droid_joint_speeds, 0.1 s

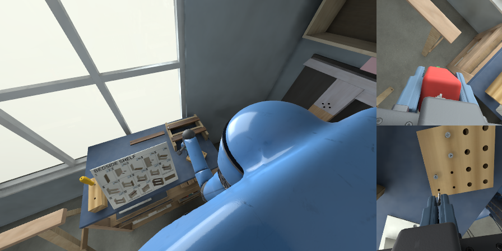R joints 24 2 99 0 -101 50, 413 -368 939, -1 0 -100, -97 -26 1, 7. L joints 37 35 89 8 -105 -19, 579 548 1165, 35 9 -93, 24 -97 0, 46. Torso joints 835. Base. Head -43 48. Camera 88 -54 1759, 48 -46 -75, -69 -73 0

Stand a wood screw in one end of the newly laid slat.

[0.15, 0.15, -0.10, 0.05, 0.05, -0.14, 0.91, -0.01, 0.00, 0.00, -0.01, 0.00, 0.01, 0.61, 0.000, 0.000, 0.000, 0.00, 0.00, 0.00]
